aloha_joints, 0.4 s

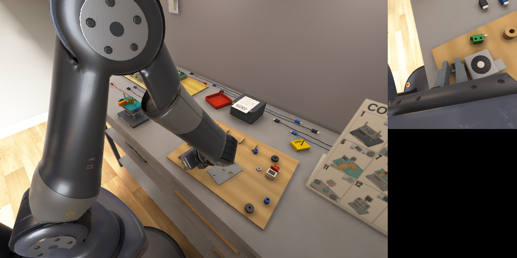R joints 30 36 108 48 61 -140, 409 -37 27, 16 65 -74, 97 -24 0, 15. Torso joints 438. Base. Camera 99 -297 522, 60 44 -67, 59 -81 0
[0.527, 0.636, 1.886, 0.832, 1.056, -2.447, 0.13, 0.438, 0.000, 0.000, 0.000]

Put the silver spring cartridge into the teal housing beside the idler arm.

[0.526, 0.636, 1.887, 0.833, 1.055, -2.447, 0.00, 0.438, 0.000, 0.000, 0.000]
